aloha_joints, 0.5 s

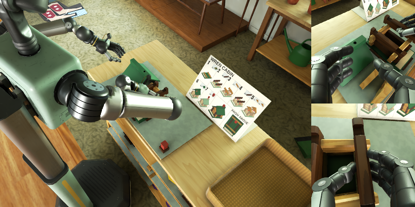R joints 56 28 -113 109 61 -105 141, 505 -143 135, 58 -36 -73, -28 -93 24, 16, tips 0 -18 144, 23 16 146, 0 16 146, -23 16 146. L joints 21 56 -32 114 -47 -6 145, 539 144 240, 42 -69 -59, -85 -52 0, 36, tips 0 28 145, 23 -26 147, 0 -26 147, -23 -26 147. Torso joints 891. Base. Camera -156 -684 1181, 48 38 -79, 64 -77 2
[0.370, 0.975, -0.552, 1.988, -0.821, -0.101, 2.539, 0.29, 0.000, 0.028, 0.145, 0.023, -0.026, 0.147, 0.000, -0.026, 0.147, -0.023, -0.026, 0.147, 0.986, 0.482, -1.972, 1.898, 1.065, -1.829, 2.455, 0.13, 0.000, -0.018, 0.144, 0.023, 0.016, 0.146, 0.000, 0.016, 0.146, -0.023, 0.016, 0.146, 0.891, 0.000, 0.000, 0.000]

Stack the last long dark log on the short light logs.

[0.371, 0.975, -0.552, 1.988, -0.821, -0.101, 2.539, 0.28, 0.000, 0.027, 0.145, 0.023, -0.026, 0.147, 0.000, -0.026, 0.147, -0.023, -0.025, 0.147, 0.993, 0.475, -2.005, 1.883, 1.057, -1.833, 2.498, 0.01, 0.000, 0.002, 0.135, 0.023, 0.005, 0.142, 0.000, 0.004, 0.141, -0.023, 0.006, 0.142, 0.891, 0.000, 0.000, 0.000]
